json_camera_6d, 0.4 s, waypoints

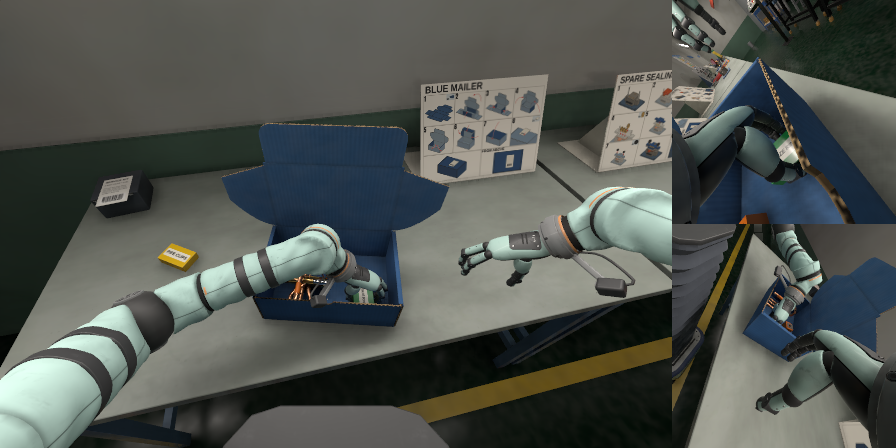R 275 92 496, 0 66 75, -94 -26 22, 66, tips 12 0 105, 18 78 106, 3 79 105. L 63 167 614, 0 66 75, -100 4 -3, 41, tips 12 -11 104, 18 -65 105, 3 -65 105. Base. Head 0 45. Camera 1443, 0 -66 -75
{"right": {"position": [0.275, 0.092, 0.496], "rotation": [-0.339, 0.706, -0.622, -0.941, -0.256, 0.223], "gripper": 0.066, "thumb": [0.012, 0.000, 0.105], "index": [0.018, 0.078, 0.106], "middle": [0.003, 0.079, 0.105]}, "left": {"position": [0.063, 0.167, 0.614], "rotation": [0.043, 0.747, -0.663, -0.999, 0.035, -0.026], "gripper": 0.041, "thumb": [0.012, -0.011, 0.104], "index": [0.018, -0.065, 0.105], "middle": [0.003, -0.065, 0.105]}, "base": [0.000, 0.000, 0.000], "head": [0.000, 0.786]}

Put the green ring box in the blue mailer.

{"right": {"position": [0.276, 0.092, 0.496], "rotation": [-0.339, 0.706, -0.622, -0.941, -0.256, 0.223], "gripper": 0.065, "thumb": [0.013, 0.001, 0.104], "index": [0.018, 0.077, 0.105], "middle": [0.003, 0.079, 0.105]}, "left": {"position": [0.063, 0.139, 0.583], "rotation": [0.044, 0.747, -0.663, -0.999, 0.035, -0.026], "gripper": 0.048, "thumb": [0.012, -0.008, 0.104], "index": [0.018, -0.068, 0.105], "middle": [0.003, -0.068, 0.105]}, "base": [0.000, 0.000, 0.000], "head": [-0.001, 0.786]}
